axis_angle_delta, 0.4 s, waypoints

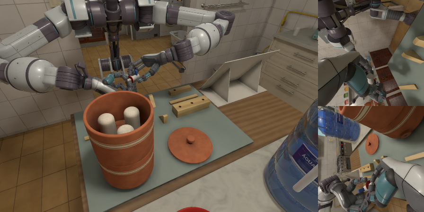R 555 -25 227, -45 89 1, 62 33 -71, 1, tips 24 41 133, 27 70 136, 9 55 79. L 540 11 230, 40 -83 -40, 90 43 0, 35, tips 22 -30 153, 30 -85 155, 6 -85 155. Base. Camera 1247 -149 656, -71 28 -64, 35 94 2

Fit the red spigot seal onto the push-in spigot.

right position: 0.0 0.0 0.0; gripper: 0.0; thumb: 0.2 0.5 -0.2; index: 0.0 -0.5 -0.2; middle: 0.0 0.0 0.0
left position: -0.1 0.0 0.0; rotation: 0.47 0.61 0.64 0.7; gripper: 2.4; thumb: 0.0 -0.5 0.0; index: 0.0 0.8 0.0; middle: 0.0 0.8 0.0
base: 0.0 0.0 0.0
